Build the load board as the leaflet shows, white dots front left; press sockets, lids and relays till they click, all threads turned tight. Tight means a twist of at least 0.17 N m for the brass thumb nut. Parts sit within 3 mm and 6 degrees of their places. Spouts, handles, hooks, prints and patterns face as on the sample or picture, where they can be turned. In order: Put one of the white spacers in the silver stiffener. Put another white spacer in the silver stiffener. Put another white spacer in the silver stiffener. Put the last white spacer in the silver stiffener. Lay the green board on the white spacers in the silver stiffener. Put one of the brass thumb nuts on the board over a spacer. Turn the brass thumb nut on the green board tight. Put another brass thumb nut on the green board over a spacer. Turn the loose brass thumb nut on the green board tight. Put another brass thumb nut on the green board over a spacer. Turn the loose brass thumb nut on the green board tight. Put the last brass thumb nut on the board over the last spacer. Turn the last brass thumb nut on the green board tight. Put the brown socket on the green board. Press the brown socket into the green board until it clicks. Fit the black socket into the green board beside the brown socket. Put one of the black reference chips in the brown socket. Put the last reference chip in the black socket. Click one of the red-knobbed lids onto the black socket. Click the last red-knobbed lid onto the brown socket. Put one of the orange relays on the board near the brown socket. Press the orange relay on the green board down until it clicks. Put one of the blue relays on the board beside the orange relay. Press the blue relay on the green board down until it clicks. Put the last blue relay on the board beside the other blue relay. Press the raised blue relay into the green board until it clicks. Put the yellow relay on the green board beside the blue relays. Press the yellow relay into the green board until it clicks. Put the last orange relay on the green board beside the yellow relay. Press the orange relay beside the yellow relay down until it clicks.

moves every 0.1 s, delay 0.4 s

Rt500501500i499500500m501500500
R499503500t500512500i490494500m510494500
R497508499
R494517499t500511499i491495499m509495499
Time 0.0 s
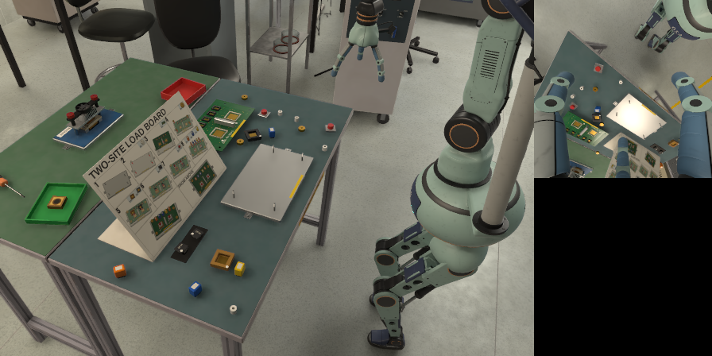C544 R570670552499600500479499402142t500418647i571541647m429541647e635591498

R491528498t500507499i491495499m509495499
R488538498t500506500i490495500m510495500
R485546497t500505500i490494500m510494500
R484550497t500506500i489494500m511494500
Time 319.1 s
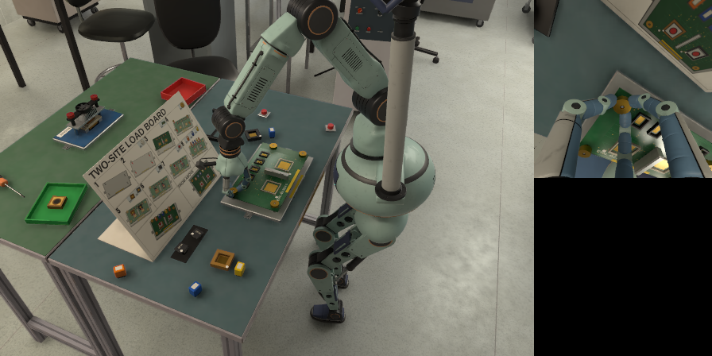C544 R473737486501600499532501595018t500481646i513509646m488511645e526612513

R500500499500501500500
R500500499500504500500t500526485i473483481m521474480
R499500500500508500500t500527484i472483480m522474479
R499500500500510500500m522473479
R499500499500510500500
R499500499500508500500
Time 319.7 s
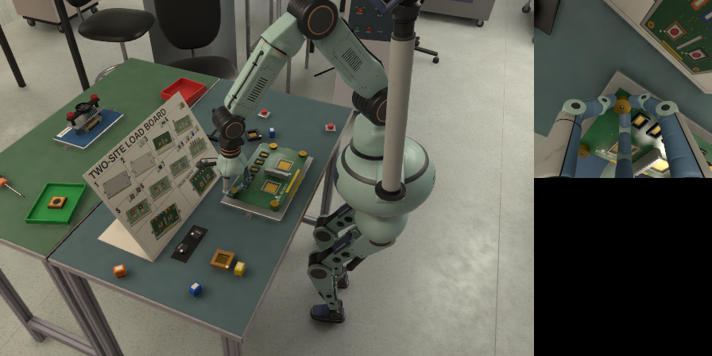C544 R473737486500600499533501594018t500481646i513509646m488511645e526612513

R499500499500505500500
R500500500500500500500
Ri473484480m521472479
hold
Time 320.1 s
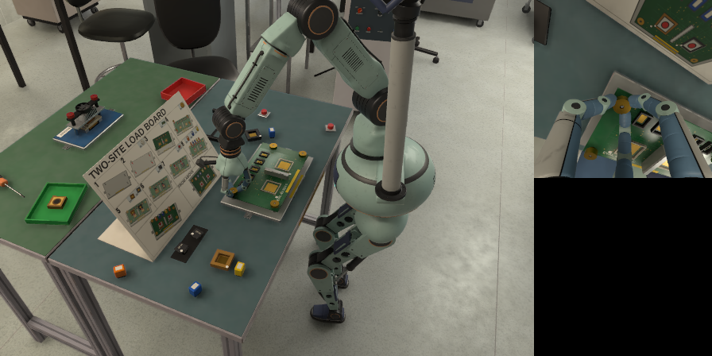C544 R473737486500600499544501590018t500481646i513509646m488511645e526612513

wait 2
Rt500523487i476486484m522478481
R499499500t500510496i489494495m508489495
Rt500499500i501500500m499500500
R499498499t500497500i502501500m498501500
R500493498500500500500t500496500i504502500m496502500
R500487495t500494500i507503500m493501500
R499484482500499500500t500497500i507503500m492500500
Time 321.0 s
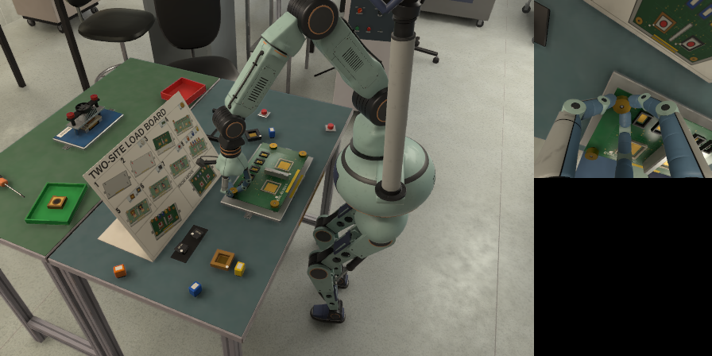C544 R473737486500600499544501590019t500481646i514509646m488511646e526612513

R497484467500498500500t500496500i507503500m492501500
R496489453500497500500t500486500i514508500m485507500
R495494443500496500500t500483500i515509500m484508500
R495499440500496499500t500486500
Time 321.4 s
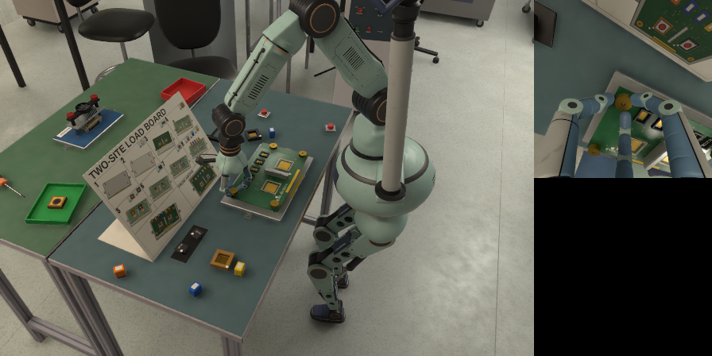C544 R472732482500600499543501590032t500475646i520512647m481513646e528610512

R495500438500496500500
R496501438500496500500
R496503441500496500500
R496509449499496500500
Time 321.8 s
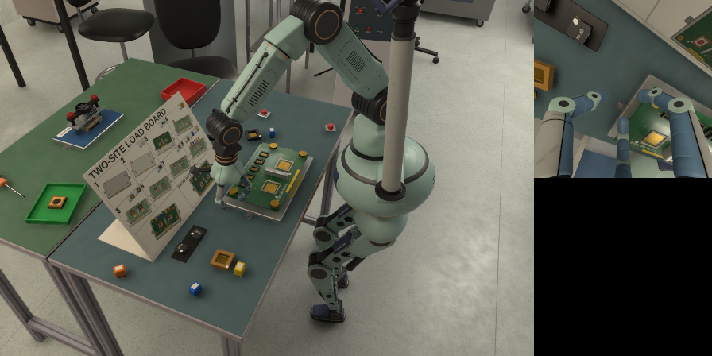C544 R471729463500600499539500592061t500461646i533519647m467519646e526615501

R496514459499497500500
R497516475
R499514489499499501500
R500508498
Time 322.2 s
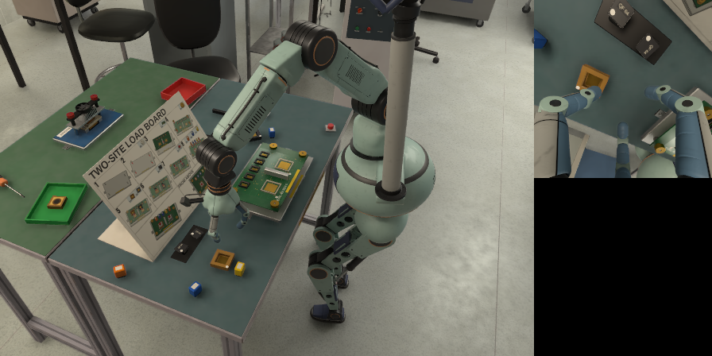C544 R469730436501600500533499594070t500457646i537522647m463521646e523627486

R500502500
hold
hold
hold
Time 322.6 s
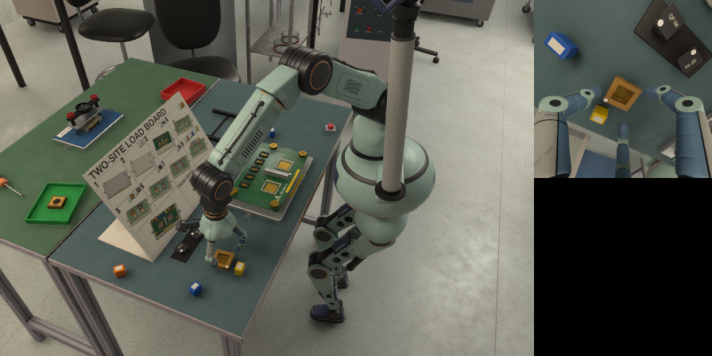C544 R468736426501600500531500595070t500457646i537522647m463521646e521633481

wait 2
R501504500
R501509500
R501513500
R501515500t500505500i496497500m504498500
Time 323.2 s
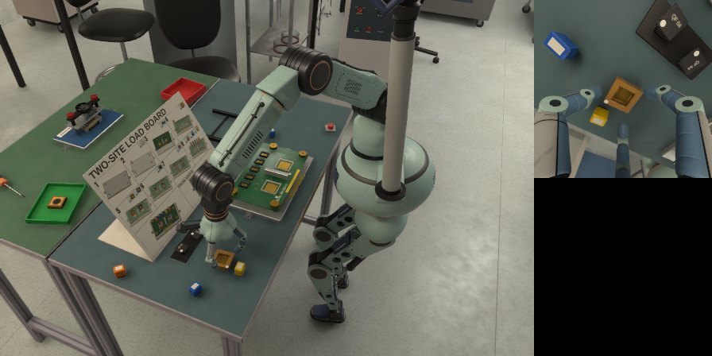C544 R468736426501600499531500595070t500457646i537522647m463521646e521633481

R500514500
R500510500t500505500i496497500m504498500
R500505500t500505500i496498500m504498500
Rt500505500i495498500m504498500
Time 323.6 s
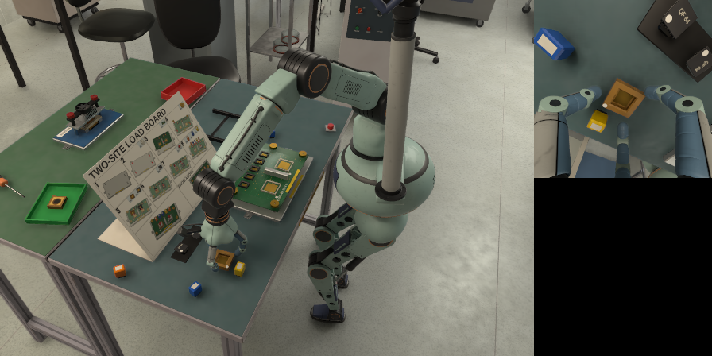C544 R468741426501600499531500595069t500458646i537521647m463521646e520635480

Rt500505500i495498500m504498500
Rt500505500i500501500m499501500
Rt500505500i500501500
Rt500505498i491495497m509496498
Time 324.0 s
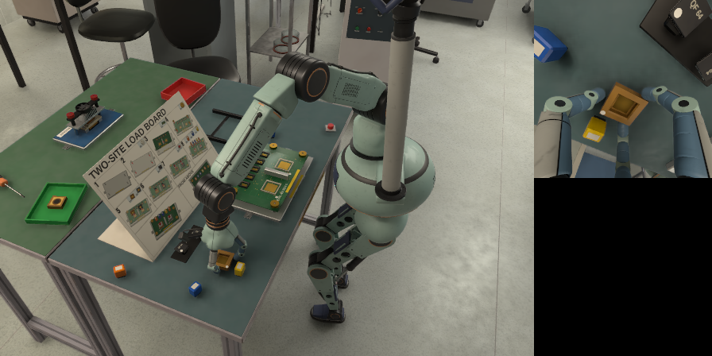C544 R468744426501600499531500595058t500465646i533519647m467519646e519636479

Rt500517493i473484488m527485489
Rt500529485i461477477m540477478
Rt500532483i458477473m542477474
Rt500530484i458479474
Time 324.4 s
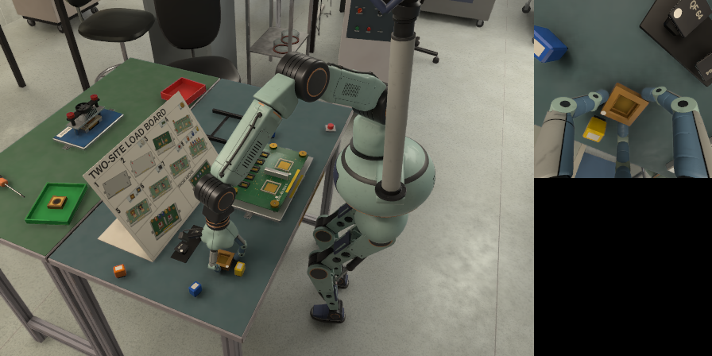C544 R468744426500600499531500595055t500470646i532519647m467519646e519636479

Rt500513493i456488474m544487474
R500501500t500506498i455491474m545489473
Rt500505498i455492473
Ri454492473m546489473
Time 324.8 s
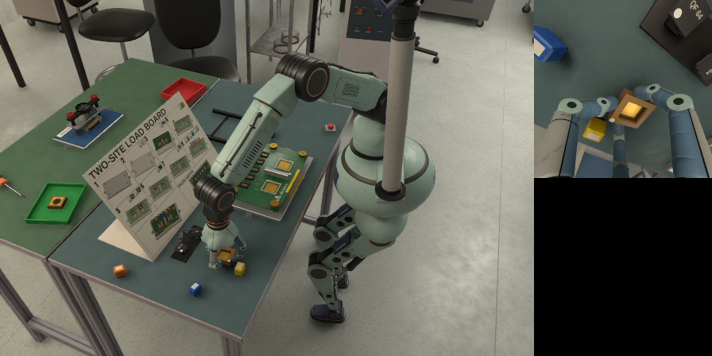C544 R468744426501600499531500595033t500489638i530506644m469508644e519636479

Rt500505497i455493474m546490473
Rt500505498i455494474m546491473
Rt500504498
Rt500503499i454495474m546492473
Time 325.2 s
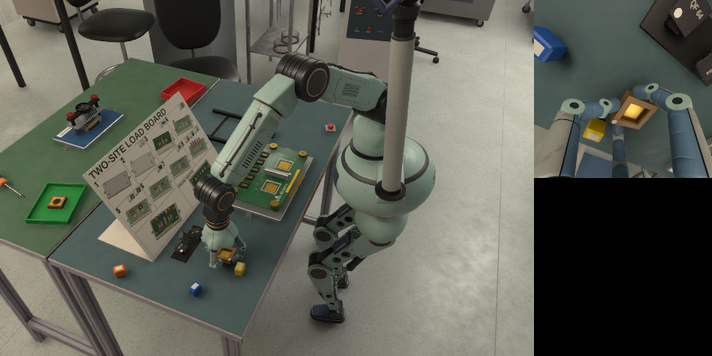C544 R468744426501600499531500595034t500488639i529506644m469508644e519636479

Rt500502499
Rt500501500i454496475m546493474
hold
Rt500500501i454497474m546494474
Ri453497474
Rt500499500i461495480m539492480
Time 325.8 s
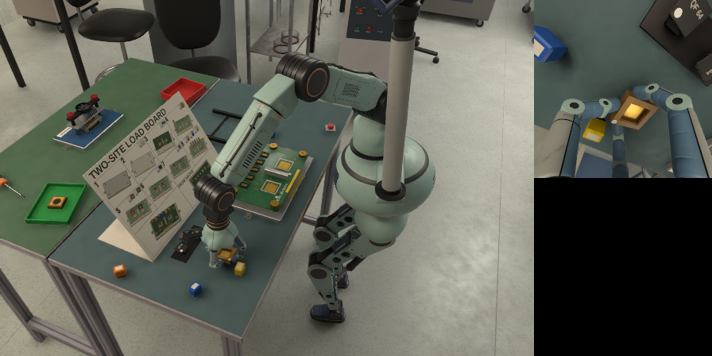C544 R468744426501600499531500595034t500487640i529507644m469508644e519636479

R500499500t500500499i487497496m513496496
Rt500499499i501500500m500501500
Rt500498500i503501500m498503500
R500499500t500496500i504503500m497504500
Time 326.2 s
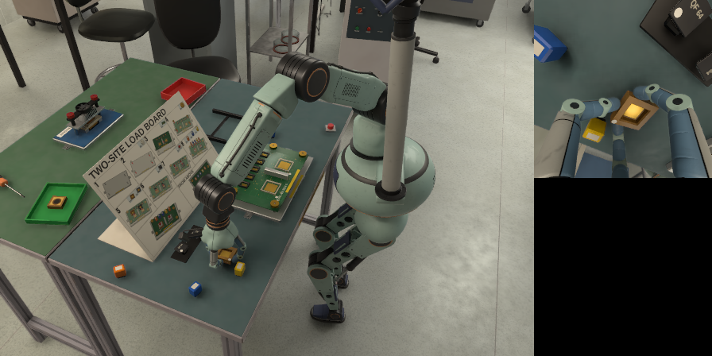C544 R468744426500600499531500595035t500487641i529508644m469508644e519636479

Rt500479504i511511501m489511501
R500499500t500477506i510514502m491514502
R500497500t500480505i504511502m496510502
R500493500t500489503i499505501m503504501
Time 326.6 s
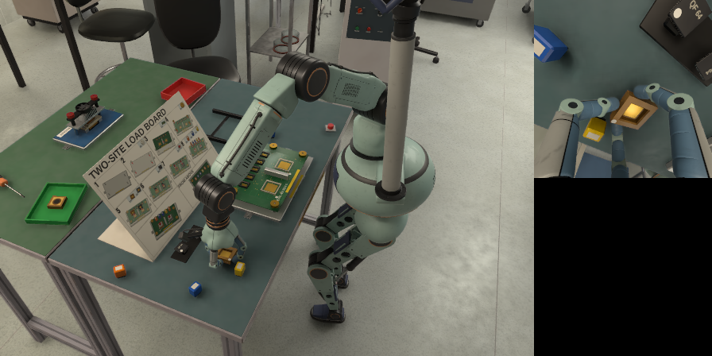C544 R468744426500600499531500595040t500485640i532508644m466509645e520636479

R500488500t500494501i497501500
R500484500i498500500
R500486500m502500500
R500491500
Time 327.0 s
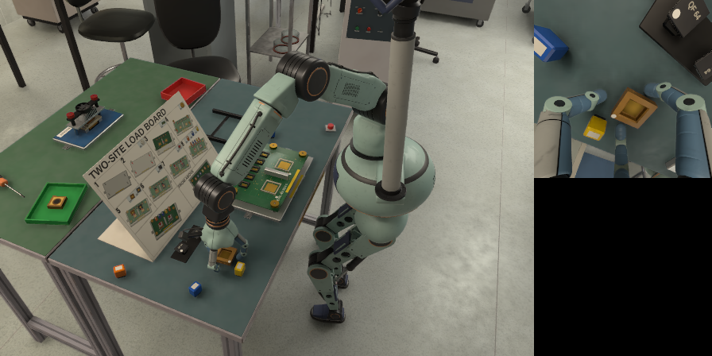C544 R468743426500600499531500595071t500462646i540521646m458521646e520635480

R500496500
hold
hold
hold
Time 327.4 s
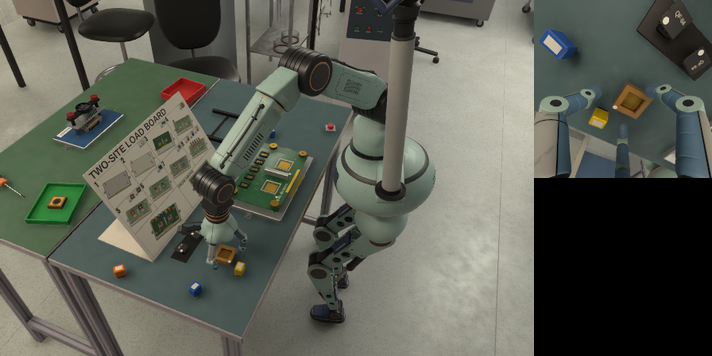C544 R468737426500600499531500595070t500457647i538521646m462521647e521632481

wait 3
R501498504
R503496508
R504498509500501500500
R503502509
R502503506
